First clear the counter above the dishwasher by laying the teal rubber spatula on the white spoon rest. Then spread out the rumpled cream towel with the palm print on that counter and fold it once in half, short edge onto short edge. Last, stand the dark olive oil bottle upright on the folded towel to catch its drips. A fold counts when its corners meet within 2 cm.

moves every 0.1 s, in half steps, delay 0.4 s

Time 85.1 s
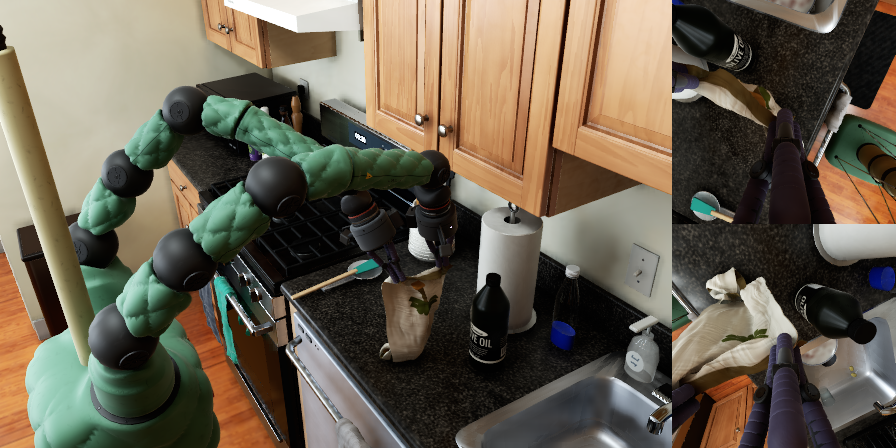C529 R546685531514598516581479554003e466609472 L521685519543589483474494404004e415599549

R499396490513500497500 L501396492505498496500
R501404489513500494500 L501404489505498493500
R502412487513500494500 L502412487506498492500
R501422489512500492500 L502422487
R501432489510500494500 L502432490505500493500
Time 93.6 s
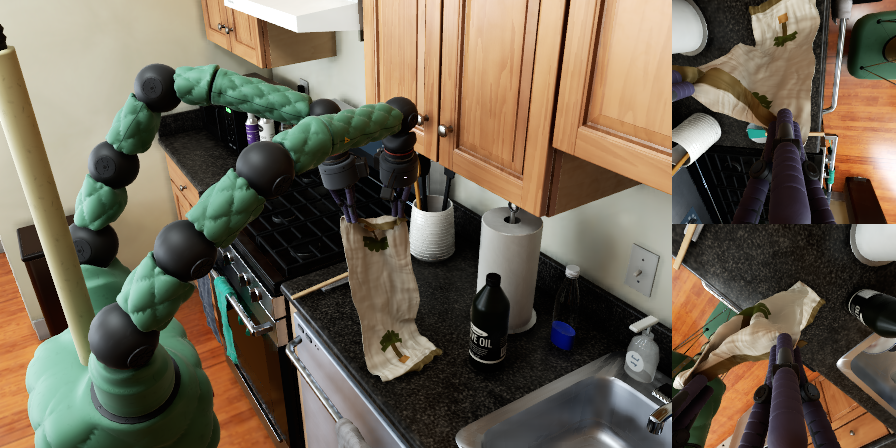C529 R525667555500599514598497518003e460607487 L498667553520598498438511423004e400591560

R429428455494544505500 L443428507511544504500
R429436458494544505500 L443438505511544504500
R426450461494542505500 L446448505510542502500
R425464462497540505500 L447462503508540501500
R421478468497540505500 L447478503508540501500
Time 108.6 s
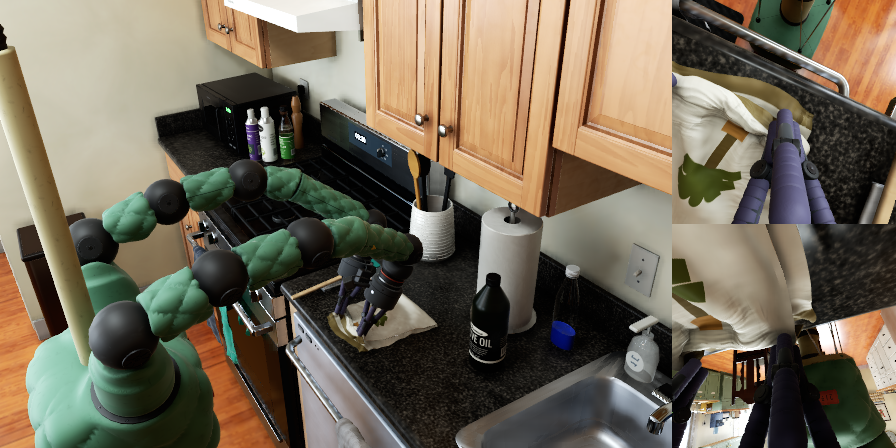C529 R501750550452586485558518420002e475656504 L488750575461587470408466522003e436654577

R500506500 L497506500
R492500494 L490502495
R482498489 L481500490
R477496486 L475498487
R477498486 L477496488
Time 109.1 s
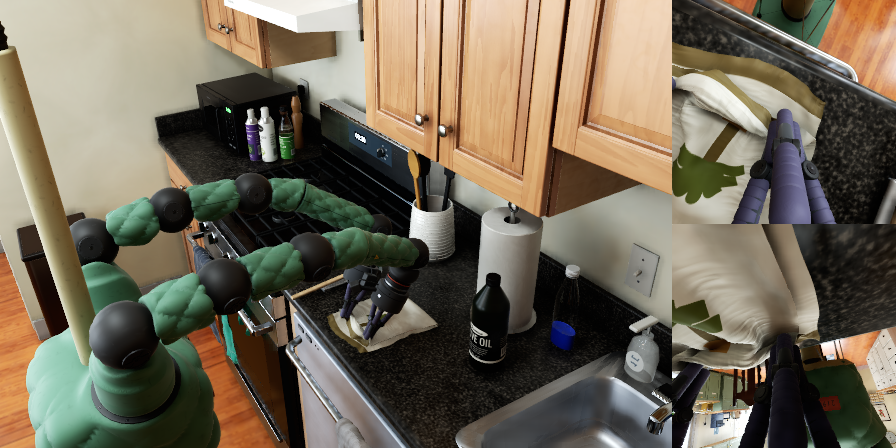C529 R505754552452586485558518420002e474666507 L491755576460587470409466522003e438662576

R482498489 L479496492
hold
R493496495
hold
hold
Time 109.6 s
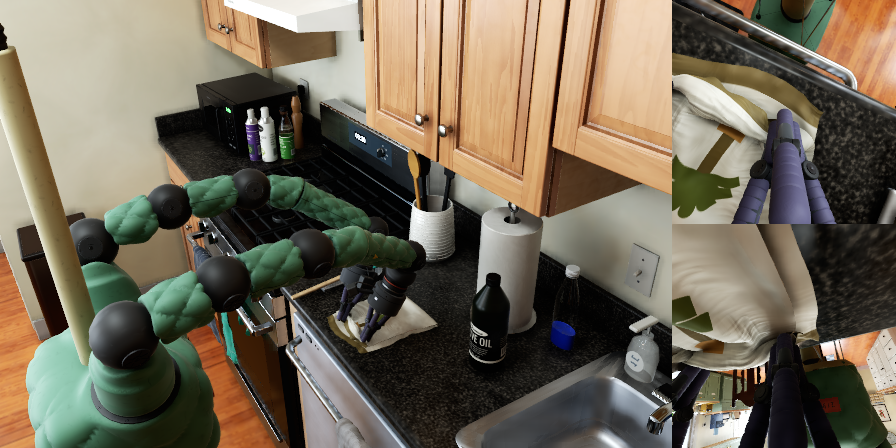C529 R503755551452587485558518420002e475662506 L488755575461587470408466522003e437659577

hold
hold
R497492500 L499492498
R497486500 L497484500
R496474498 L494474500
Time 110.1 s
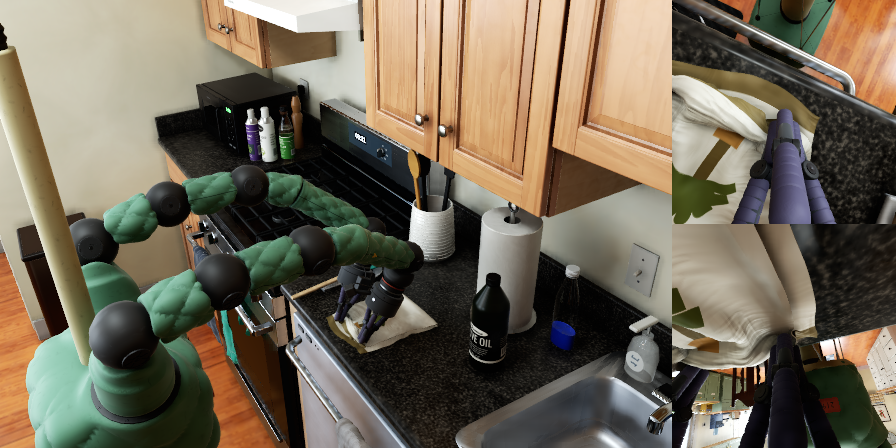C529 R502755550452586485558518420002e475660505 L487755575461587470408466522003e436657578

R490468495 L492468499
R482470492 L485470498
R474478488 L478478496
R473490487 L476490497
R475500487 L477502498
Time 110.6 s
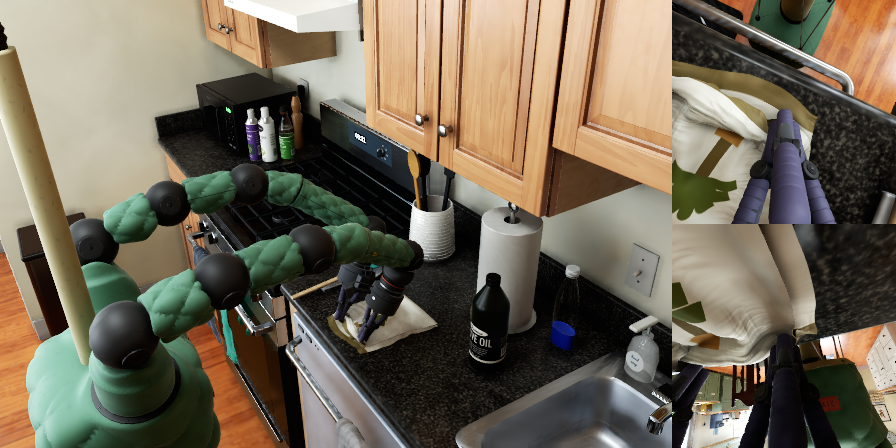C529 R502753550452586485558518420002e475659505 L487754575461587470408466522003e436656578

R481508490 L486506499
R490510495 L492508499
R500508500 L497508500
R507508502 L501510502
R513510502 L504512502
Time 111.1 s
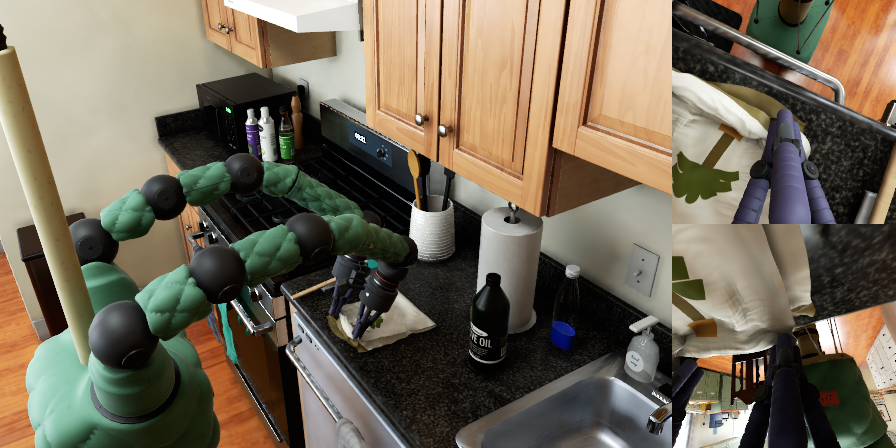C529 R498750548452587485558518421002e474652503 L483750574461587470408466522003e434650579

R515514502 L504512502
R514512504 L504512502
R508510503 L501508502
L500504500
hold
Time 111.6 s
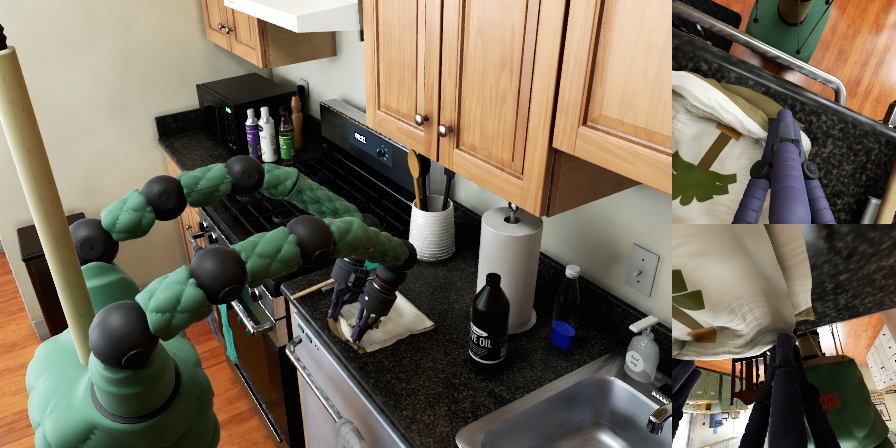C529 R498753548452586485558518420002e475654503 L483753575461587470408466522003e434652579

hold
hold
R499500498 L499500498
R499504498 L497502500
R499506498 L496504498
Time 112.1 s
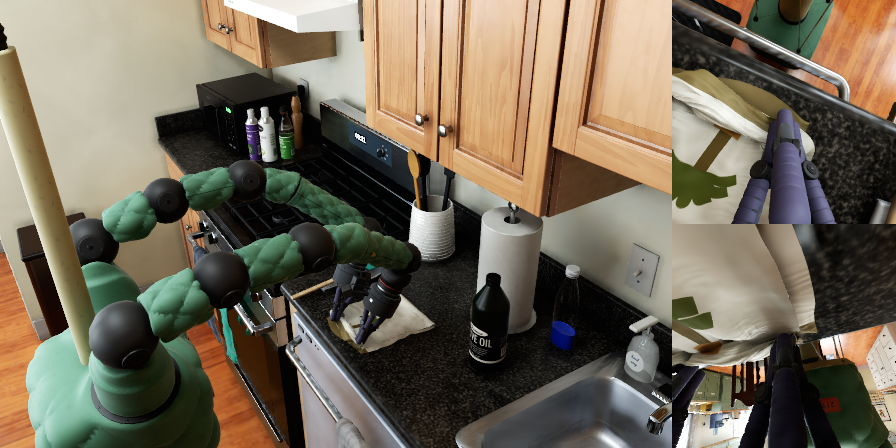C529 R500755549452586485558518420003e475658504 L484755575461587470408466522003e435655579

R497506497502500499512 L497504500500500500511
R497500497 L496502498
R498496494500500500520 L494500502500500500519
R498492491 L491496505
R499492490500500500523 L490494506500500500527
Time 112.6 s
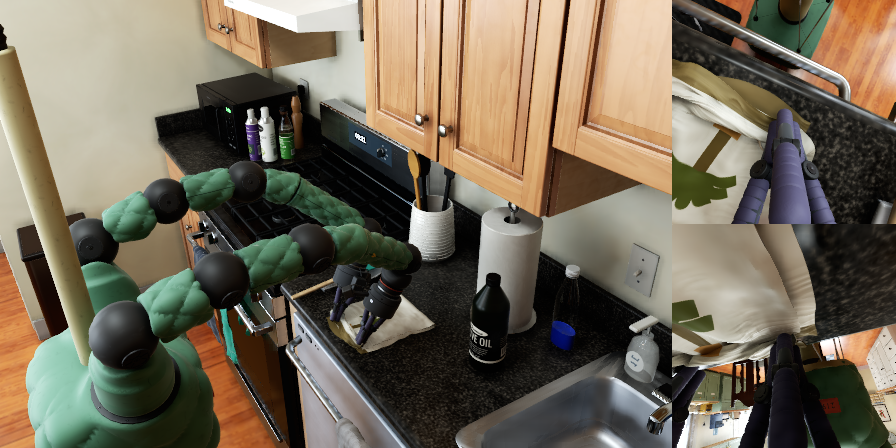C529 R500756549452586485558518420003e475659504 L484756575461587470408466522004e435655579

R499494490 L491494508
R499494490 L490498506
R499492490 L490498506
R498492491 L488498505
L491498502
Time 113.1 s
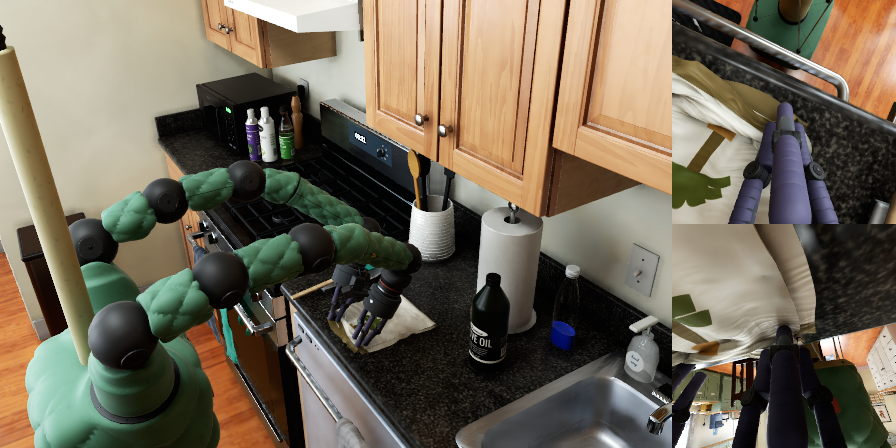C529 R500755549452587485558518420029e475658504 L483755576461587469408466522022e435655580

R497494497 L493496501
R499490498 L496494501
R499486498 L496488501
R497474497500500497500 L496476498503500497500
R496462495502500493500 L496462498506500495500
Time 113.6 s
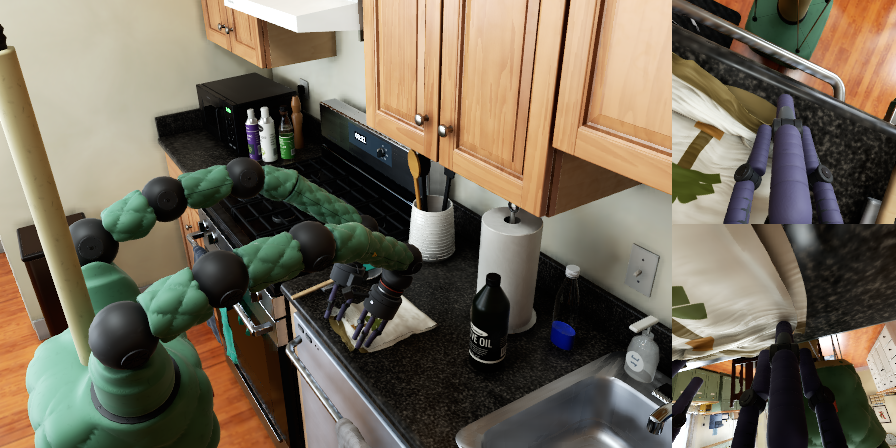C529 R500754547452587485558518421030e476657502 L482755577461587469408466522030e434653581

R495450497505500485500 L495450497509500489500
R495442497506500479500 L495442497512500484500
R495442497507500478500 L495442497514500480500
R495448497507500478500 L495446497514500480500
R496460495507500481500 L495460497512500484500
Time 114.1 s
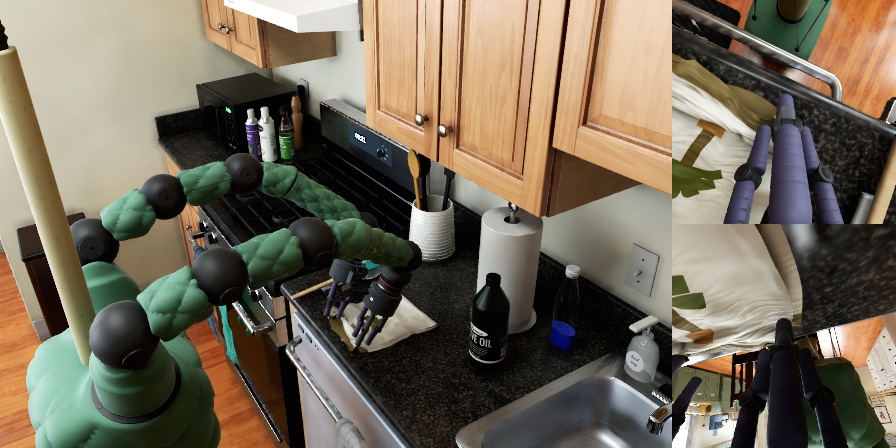C529 R501751547453587485558518421030e475653502 L482752578462587470408467521031e433650581

R496470498505500485500 L496472498509500489500
L497484500
hold
hold
hold
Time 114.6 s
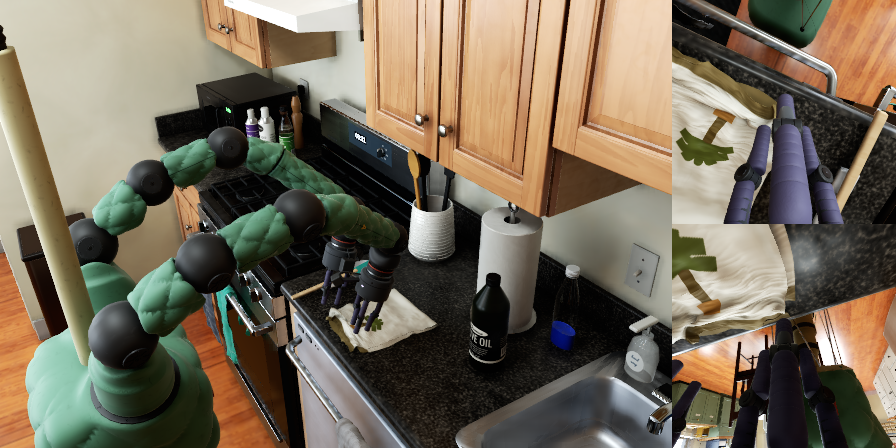C529 R500741547467594490560512421030e471635497 L481742577473594479404477519031e426633580

R499496498
hold
R503496500502498499500 L497498497502498499500
R508498503502498496500 L496498495502494499500
R519500510504494489504 L493500492506488498504
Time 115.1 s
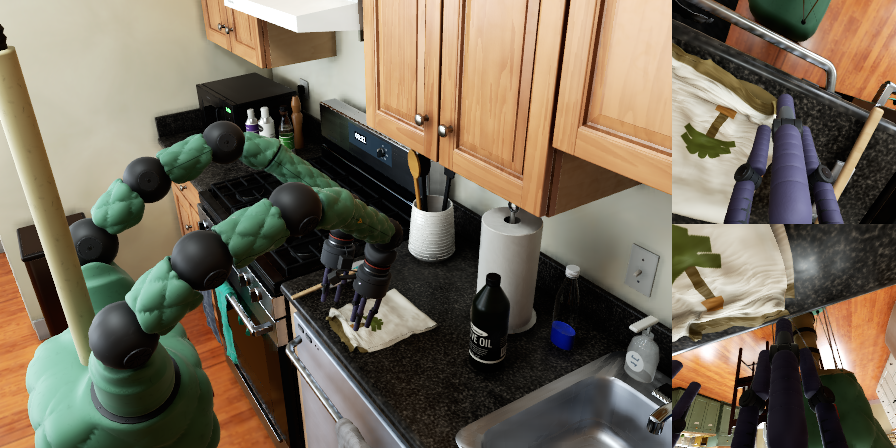C529 R500739546471595491561511421030e470632495 L481740577475595481404479518031e425630580

R531500518507490481500 L489500488507482496500
R545502527510486472508 L487502485512474495508
R556502534515482466500 L483504483513466494500
R564504537517480461508 L481504482515462492507
R568502539517478461500 L482504479515460492500
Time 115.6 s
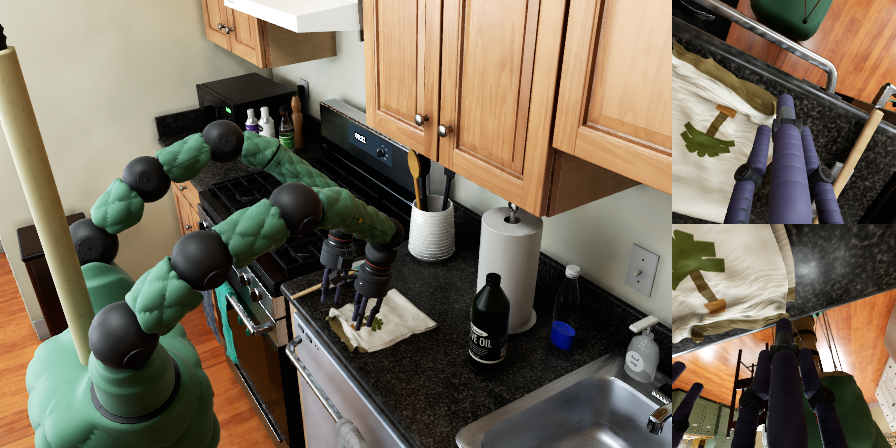C529 R501739547473596491562511422030e470632496 L481740577477595481403479515031e425629580

R570502540517478459504 L482504479518458493503
R571502539517478459500 L482504479518458493500e492476491
R568504542517480459503 L482506479516460494504
R565506544517480461500 L483510478515462492500
R559514555514484467500 L489518475513468494500
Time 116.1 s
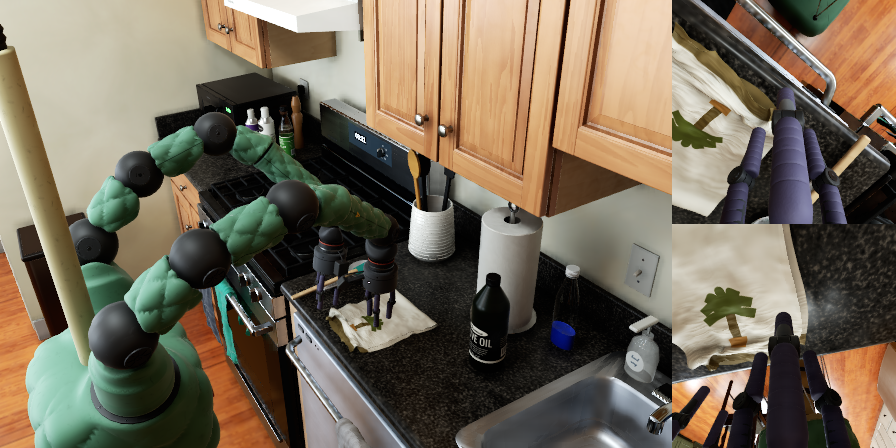C529 R513741554496600499573502432042e469632497 L478742574485598486402483490043e421624579

R551524567512488474500 L495528473510476496500
R539538575508492482500 L499538472506484498500
R528548574 L503548473504490499500
R516550563 L506548476
R508546546 L504544483
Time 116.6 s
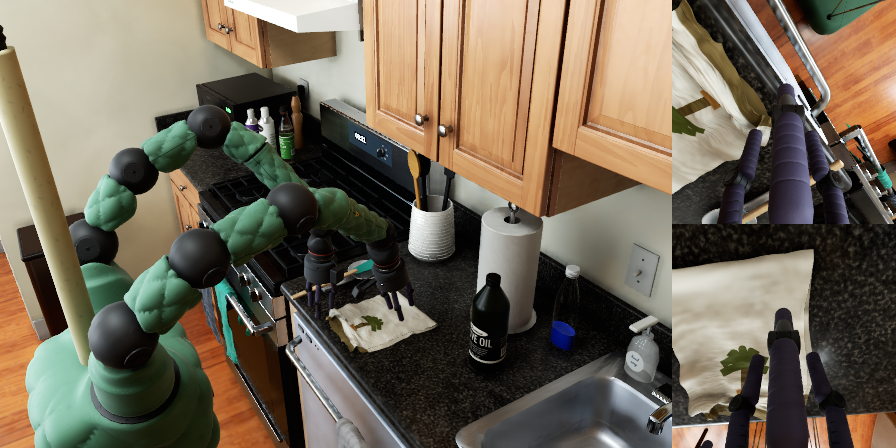C529 R528742564523597512581487442050e469634499 L475744569493600494408491461050e419619576

R502534527 L502534487
R499524511 L500524494
R500514503 L499514496
R504506502 L499506498
R508502503
